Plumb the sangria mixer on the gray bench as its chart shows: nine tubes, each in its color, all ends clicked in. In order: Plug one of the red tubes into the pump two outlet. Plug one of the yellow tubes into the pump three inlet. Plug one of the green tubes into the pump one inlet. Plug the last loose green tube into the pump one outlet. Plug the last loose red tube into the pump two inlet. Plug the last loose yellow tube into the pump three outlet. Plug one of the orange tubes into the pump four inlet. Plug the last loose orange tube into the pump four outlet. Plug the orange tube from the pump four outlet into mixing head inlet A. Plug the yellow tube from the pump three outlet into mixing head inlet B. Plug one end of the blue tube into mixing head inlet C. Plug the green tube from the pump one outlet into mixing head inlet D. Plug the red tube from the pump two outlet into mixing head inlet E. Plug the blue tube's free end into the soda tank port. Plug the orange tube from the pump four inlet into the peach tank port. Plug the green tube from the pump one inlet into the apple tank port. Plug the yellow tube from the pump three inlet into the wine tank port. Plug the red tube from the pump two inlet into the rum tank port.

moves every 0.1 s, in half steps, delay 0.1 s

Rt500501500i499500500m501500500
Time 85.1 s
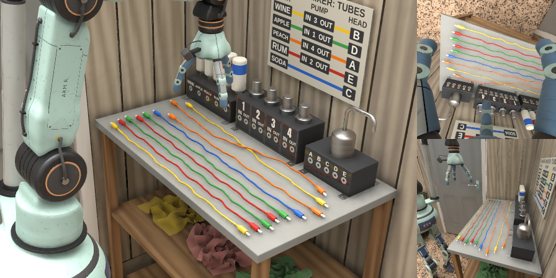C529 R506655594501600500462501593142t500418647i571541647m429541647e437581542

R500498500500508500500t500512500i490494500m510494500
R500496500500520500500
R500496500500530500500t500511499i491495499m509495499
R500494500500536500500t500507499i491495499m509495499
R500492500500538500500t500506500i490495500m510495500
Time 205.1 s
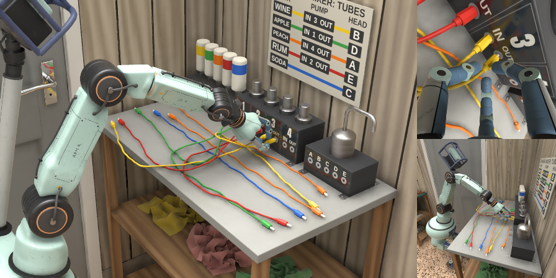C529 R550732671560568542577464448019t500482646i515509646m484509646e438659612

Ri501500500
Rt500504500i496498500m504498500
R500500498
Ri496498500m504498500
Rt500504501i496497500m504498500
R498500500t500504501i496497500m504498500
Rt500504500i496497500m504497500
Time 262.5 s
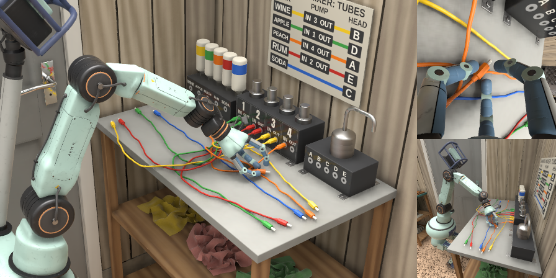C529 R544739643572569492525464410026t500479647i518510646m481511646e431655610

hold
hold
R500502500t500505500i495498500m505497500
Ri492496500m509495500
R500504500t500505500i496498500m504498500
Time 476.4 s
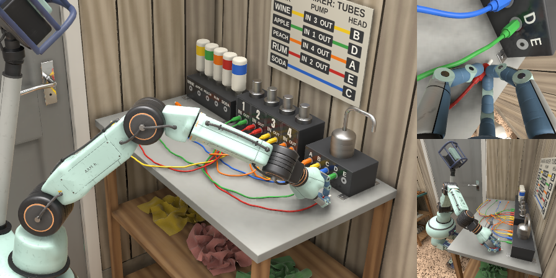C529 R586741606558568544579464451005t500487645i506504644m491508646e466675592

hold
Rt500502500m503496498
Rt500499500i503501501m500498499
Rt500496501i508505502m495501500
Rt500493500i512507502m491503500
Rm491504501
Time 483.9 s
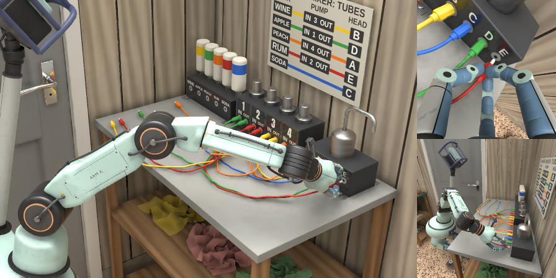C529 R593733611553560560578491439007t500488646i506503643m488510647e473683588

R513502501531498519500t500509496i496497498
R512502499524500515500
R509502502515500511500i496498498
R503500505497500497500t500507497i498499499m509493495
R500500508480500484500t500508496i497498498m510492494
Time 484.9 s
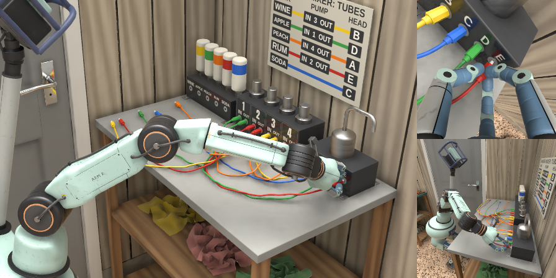C529 R595732612557561556578482440006t500488646i505503643m488509646e475686589

R499502506471502482500
R503502503493502497500
R504502501515500511500
R504502499515500511500
hold
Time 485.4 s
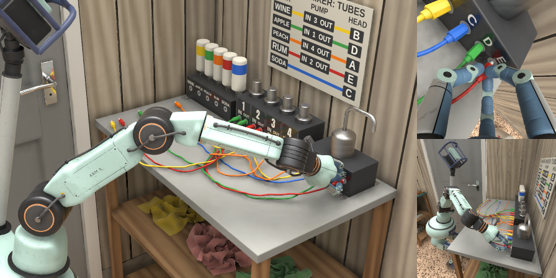C529 R595732613560562550577473441006t500487647i505503643m488509646e472682592

hold
R502502500
Ri499499500m510493495
Rt500509495i498499499m511493494
hold
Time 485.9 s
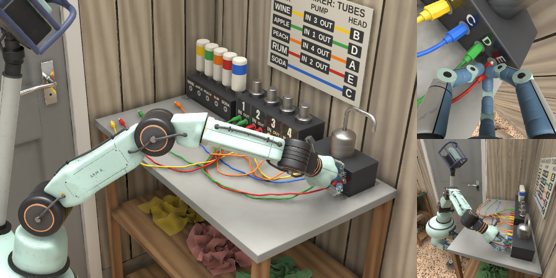C529 R595733613559562552577476441006t500488646i505503643m488509647e472683591

Ri497498499m511492494
hold
hold
R502502501502498501500
R504502501512498509500
R506502499524500517500
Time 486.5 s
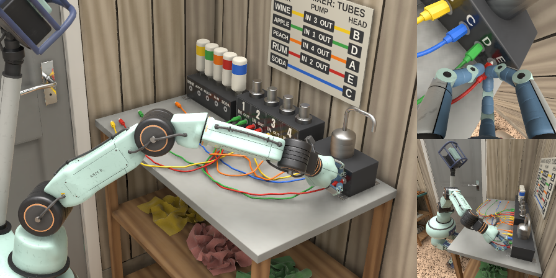C529 R595732613559562552577477441006t500488646i505503643m488510647e473683591

R505504497532500521500
R505504497532500523500
R505504497532500523500
R505504497529498520500
R502502500507498504500
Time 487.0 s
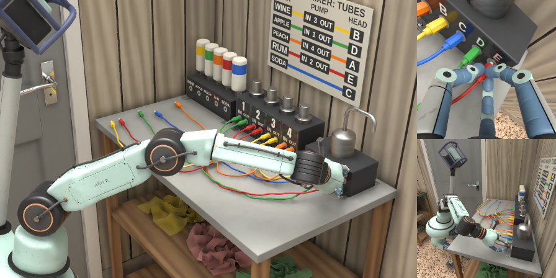C529 R596733612548556567578507438006t500488646i505503643m488510647e480695584

R499500506482500486500
R498498509470500478500
R500500508468500479500
R500502508468500479500
R498502509471500480500
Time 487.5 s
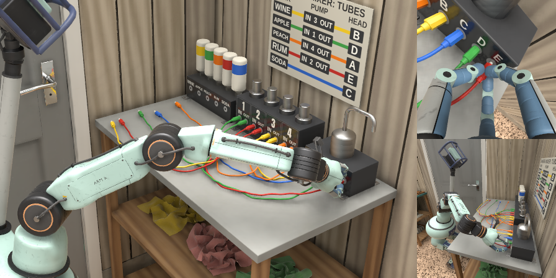C529 R596733612552559562579495439006t500488646i505503643m488510647e477689587

R499502506480502486500
hold
hold
R502502501
hold
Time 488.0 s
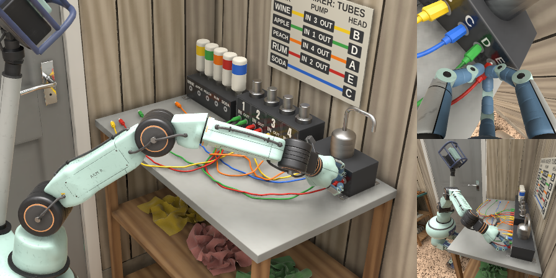C529 R596732613559562552577476441006t500488646i505503643m488510647e473683591

hold
R500502500t500506497i498499499m509493495
R498502499t500502499i499500499m503498498
R498500499496498501500t500499500i501500500m499500500
R495500497492498500500t500497500i503501500m497501500
R490498492487498497500t500496500i504502500m497501500
R486498491483498496500m497501500
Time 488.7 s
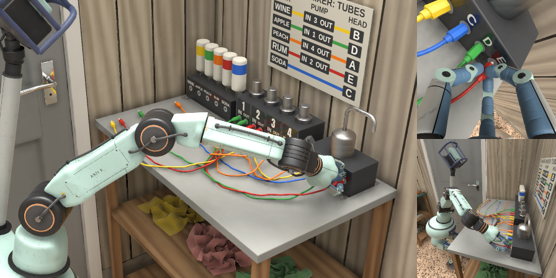C529 R595733613559563550577474442009t500486646i506503643m487511647e472683591

R486500491481498496500i504503501m499500500
R486498493481498498500t500499500i505503502m500499500
R490500494489500498500t500499500i505503502
R498500499496500499500i504503502m500498500
Ri503502502
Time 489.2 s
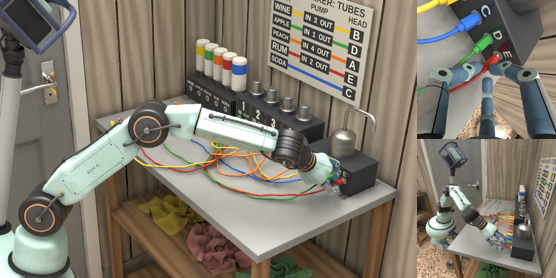C529 R592732610560568542577463448017t500483646i512507645m485511647e468678593

hold
hold
Rt500504500i496498500m505497499
R500500498m505497500
R498500499t500504500i495497500
Rt500504500i496497500m504497500
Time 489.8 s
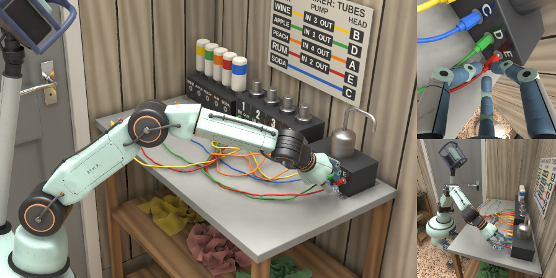C529 R592733610560568541577463448014t500485646i513508647m487508647e468678593

Rt500504500i496497500m505497500
Rt500504500i495497500m505497500
Rt500504500i495498500m505497500
Rt500504501i495498500m505497500
Rt500505500i494497499m506497499
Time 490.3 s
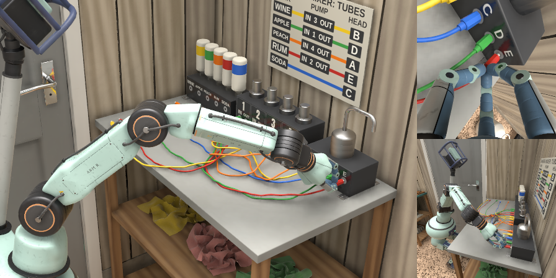C529 R591732610560568541577463448001t500490646i507504647m493504647e468677593

Rt500506500i494497499m507496499
Rt500507499i497499498m503499498
R502500501t500508499
Rt500510495i487493493m513493493
R502502501504500501500
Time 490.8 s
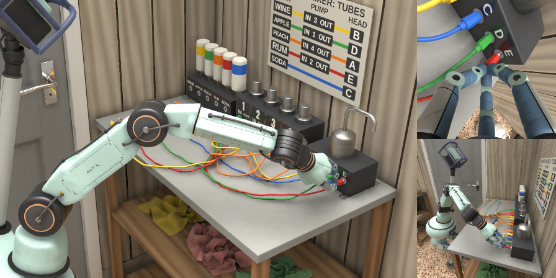C529 R591732610560568541577463448000t500493649i507504649m493504649e468677593

R504502501507500504500t500509494i486491493m515491492
R507502503508500506500t500510494i486491491m515491491
R512500506507500504500t500511494i485490490m516491490
R514498509505500503500t500512493i484490489m518491489
R517498512500500500500t500514492i483490489m519490488
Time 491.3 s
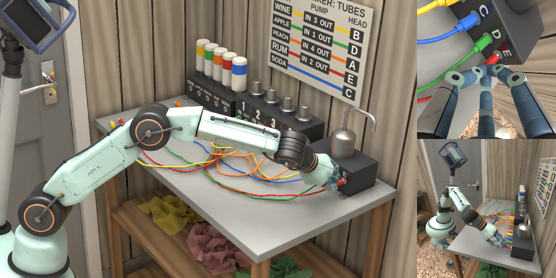C529 R592732610558568545578468447000t500493648i505503649m494503649e470680592

R516498517490500492500t500515492i482490488m521490487
R515498519482500486500t500517491i481490488m522490486
R515500521479500482500t500518490i481490487m524490485
R515504521482500484500t500519490i480489486m525490484
R511504514497500497500
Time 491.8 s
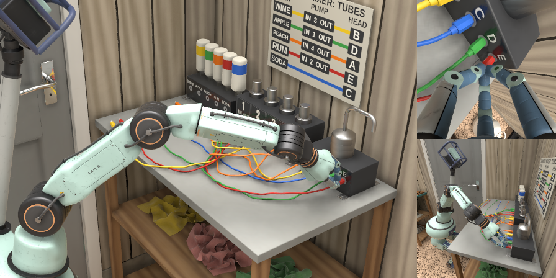C529 R594731612562569537576458450000t500491649i503502648m492501649e469679595

R512504509514500507500t500516492i485491490m521492488
R507502503516498509500t500511495i491494494m516495492
R498500500512498506500
R496500501t500512494i489494493
R499500502i487492492m517493490
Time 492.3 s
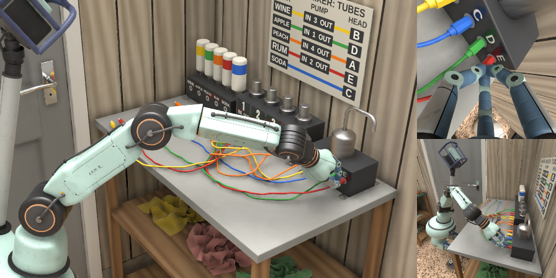C529 R594731612560569541577463449000t500492648i504503648m492502650e470680594

Rt500512494i486491491m518492489
Rt500513493i485490490m519491488
hold
R500500500t500507495i492494493m512495491
R498498499t500495498i505502497m499502496
R493494496t500487498i513507498m490507497
R488492493t500486499i513507499m489508498
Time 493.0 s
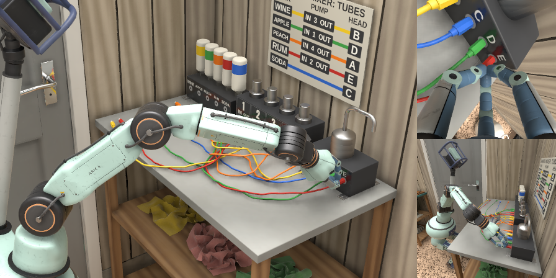C529 R594731612560568541577463448000t500492647i505504647m492503648e470679594

R485486489t500490500
R481480488
R470474497499494502500
R459468509497486505500
R447470529496480507500
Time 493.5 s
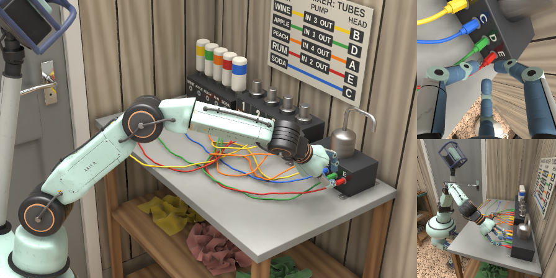C529 R587725610558569543579464451026t500479646i518511646m481511646e465674593

R438476549494476508500
R429482566492474510500
R428488570490472511500
R429492574490472509500
R428494578492472508500
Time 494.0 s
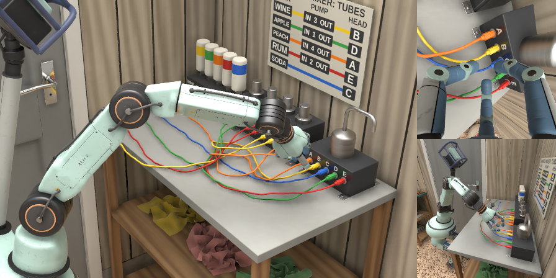C529 R571720624544575549590467470026t500479646i518511646m481511646e457667598

R428496578492472508500
R431498575493472506500
R432500577493474506500
R430500578493474504500
R428500578495472503500
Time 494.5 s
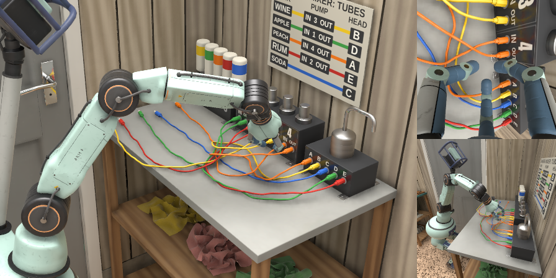C529 R552720645527581552595470496026t500479646i518511646m481511646e448662604

R429500576497472503500
R431502575497474503500
R430502578499474502500
R430502578500474502500
R429504576500472500500
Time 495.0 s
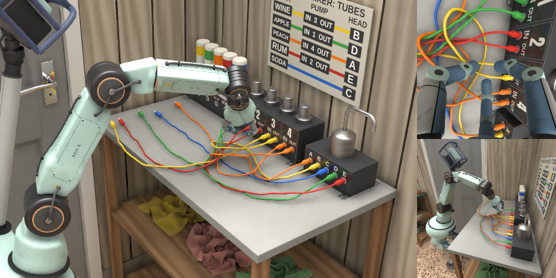C529 R530720669511584553593472524026t500479646i518511646m481511646e441659609

R427504576502472500500
R429504574504474501500
R431504574504474501500
R429504574507472503500
R427506574509472502500
